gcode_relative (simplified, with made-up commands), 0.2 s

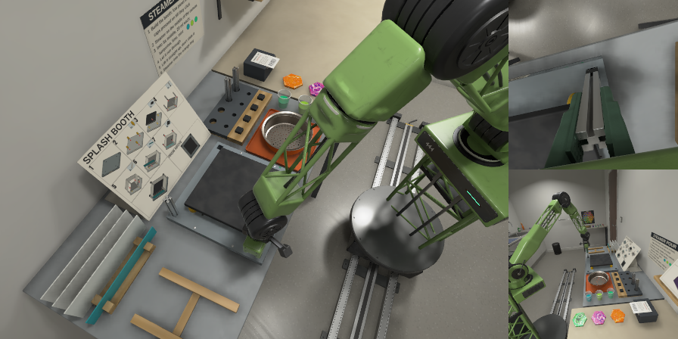R 836 45 105, -1 0 -100, 71 70 -1, 19. Base. Camera 953 283 938, -20 -50 -84, -94 34 2

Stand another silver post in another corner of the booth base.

G91 G1 X0.1 Y0.1 Z-10.7 A0.0 B0.0 C0.0 S0.3
M100 (base) -0.2 -0.3 0.0
